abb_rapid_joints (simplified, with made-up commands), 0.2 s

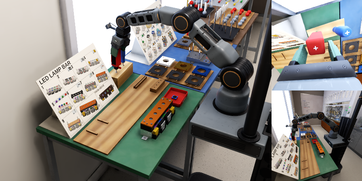R joints 6 49 61 1 55 -4, 693 -68 211, 27 -2 -96, -6 -100 0, 64. Torso joints 586. Base. Camera -155 1264 1029, 40 -72 -56, -87 -48 0
MoveAbsJ [6.4,48.5,61.1,0.8,54.9,-3.6], v10, fine, tool0;
g_MoveTo 63.9;
Set_torso [586.1];
Set_base [0.0,0.0,0.0];

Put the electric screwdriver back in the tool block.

MoveAbsJ [6.3,43.5,66.0,0.7,56.7,-3.5], v150, fine, tool0;
Set_base [0.2,0.0,0.0];
